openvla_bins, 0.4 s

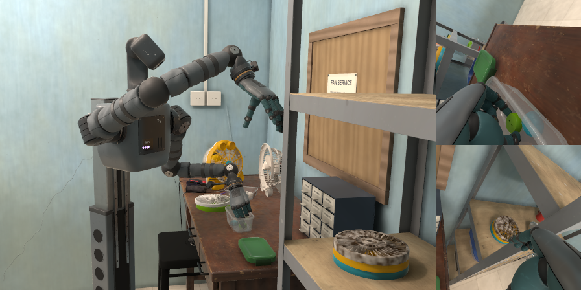R 130 -55 1136, -1 99 16, 82 10 -56, 96, tips 15 -12 123, 21 106 124, 4 106 125, -13 107 122, -28 104 102. L 98 309 1586, 33 93 13, 6 -16 99, 16, tips 14 -25 124, 15 -68 125, 7 -45 64, -10 -42 57, -22 -42 52. Camera 1328, 1 -99 -16

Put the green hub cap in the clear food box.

128 128 128 128 128 128 255 128 128 128 128 128 128 128 128 128 128 128 128 128 128 128 128 125 128 128 128 128 56 128 134 128 128 122 128 128 129 129 128 128 129 128 128 128
